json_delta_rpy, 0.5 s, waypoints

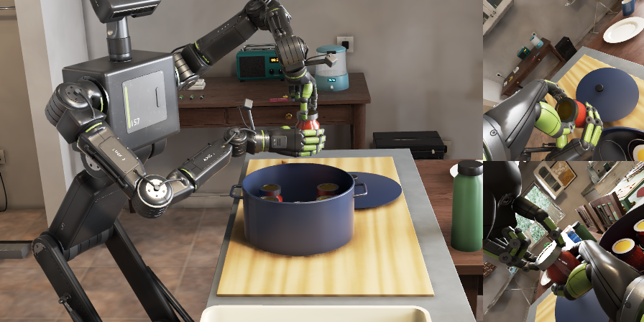R 469 267 1024, 16 98 -11, 99 -15 4, 51, tips 15 12 124, 21 78 125, 4 78 125, -13 81 122, -27 82 109. L 467 250 1083, -1 3 -100, 31 -95 -3, 51, tips 16 -14 124, 23 -80 125, 6 -80 125, -10 -40 63, -21 -39 57. Base. Camera 1488 -1437 1634, -56 76 -33, 81 58 -5

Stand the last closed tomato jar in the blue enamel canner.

{"right": {"position": {"x": -0.3, "y": -0.7, "z": 1.1}, "grip": 0.38, "thumb": {"thumb_x": 0.9, "thumb_y": 33.1, "thumb_z": -7.0}, "index": {"index_x": -0.4, "index_y": -16.5, "index_z": -2.9}, "middle": {"middle_x": 0.1, "middle_y": -8.3, "middle_z": -1.7}, "ring": {"ring_x": 0.0, "ring_y": -5.7, "ring_z": -0.1}, "little": {"little_x": 0.2, "little_y": -3.4, "little_z": 0.7}}, "left": {"position": {"x": -0.9, "y": 0.9, "z": -0.7}, "rotation": {"roll": -1.4, "pitch": 1.5, "yaw": -53.9}, "grip": 0.37, "thumb": {"thumb_x": 2.8, "thumb_y": -36.0, "thumb_z": -10.0}, "index": {"index_x": -1.0, "index_y": 19.7, "index_z": -3.9}, "middle": {"middle_x": 0.0, "middle_y": 19.0, "middle_z": -5.5}, "ring": {"ring_x": 0.1, "ring_y": -0.4, "ring_z": -5.1}, "little": {"little_x": -0.2, "little_y": -1.1, "little_z": -4.0}}, "base": {"forward": 0.1, "left": -0.2, "turn_left": 0.0}}
